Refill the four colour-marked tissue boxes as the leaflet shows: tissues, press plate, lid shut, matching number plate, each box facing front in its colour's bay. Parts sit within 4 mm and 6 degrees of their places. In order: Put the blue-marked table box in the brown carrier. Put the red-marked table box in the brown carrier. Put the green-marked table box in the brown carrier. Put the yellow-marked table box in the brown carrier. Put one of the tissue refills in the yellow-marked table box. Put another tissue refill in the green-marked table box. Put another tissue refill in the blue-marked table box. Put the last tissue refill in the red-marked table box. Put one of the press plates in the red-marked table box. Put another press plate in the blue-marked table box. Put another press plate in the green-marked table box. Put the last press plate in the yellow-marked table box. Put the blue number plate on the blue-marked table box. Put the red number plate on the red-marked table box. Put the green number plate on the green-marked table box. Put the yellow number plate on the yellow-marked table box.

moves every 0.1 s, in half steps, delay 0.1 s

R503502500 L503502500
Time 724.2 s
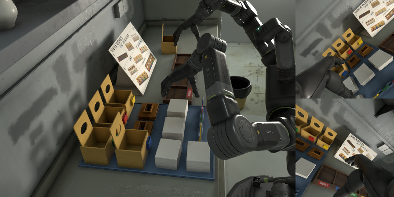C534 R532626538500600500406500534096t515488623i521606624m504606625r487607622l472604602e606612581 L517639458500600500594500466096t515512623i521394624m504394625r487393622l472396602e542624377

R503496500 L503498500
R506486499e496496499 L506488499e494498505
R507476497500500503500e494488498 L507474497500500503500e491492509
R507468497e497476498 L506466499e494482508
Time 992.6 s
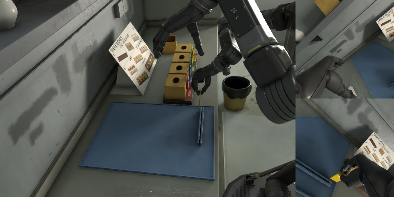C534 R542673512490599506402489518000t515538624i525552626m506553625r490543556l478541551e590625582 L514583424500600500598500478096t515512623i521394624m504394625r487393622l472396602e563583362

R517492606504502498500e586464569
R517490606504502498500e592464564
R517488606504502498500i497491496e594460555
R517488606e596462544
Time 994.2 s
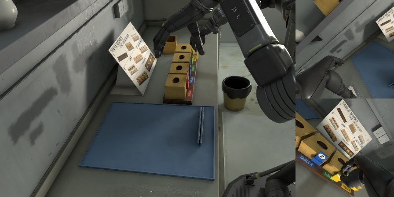C534 R552662606496598518403492522000t515538624i524551625m506553625r490543556l478541551e654602608 L514582424500600500598500478096t515512623i521394624m504394625r487393622l472396602e563583362

R502498607503502500500
R501500604506502499500
R501502599
R501502582
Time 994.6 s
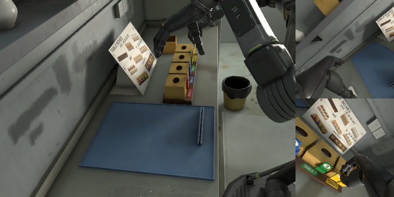C534 R552661630497598520403492523000t515538624i524551625m506553625r490543556l478541551e654602608 L514582425500600500598500478096t515512623i521394624m504394625r487393622l472396602e563583362

R500502562503502500500
R500502537
R500500520503500500500
hold
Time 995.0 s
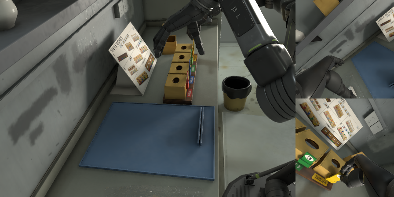C534 R552661644498598521403492524000t515538624i524551625m506553625r490543556l478541551e651603608 L514582425500600500598500478096t515512623i521394624m504394625r487393622l472396602e563583362

hold
hold
hold
hold
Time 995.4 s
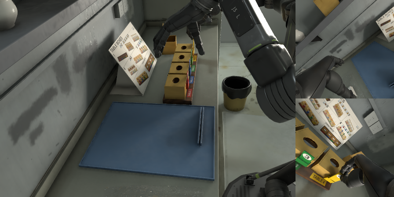C534 R552661645498597522403492523000t515538624i524551625m506553625r490543556l478541551e651603608 L514582425500600500598500478096t515512623i521394624m504394625r487393622l472396602e563583362

Rt503516494m500495498
hold
R499500494
hold
hold
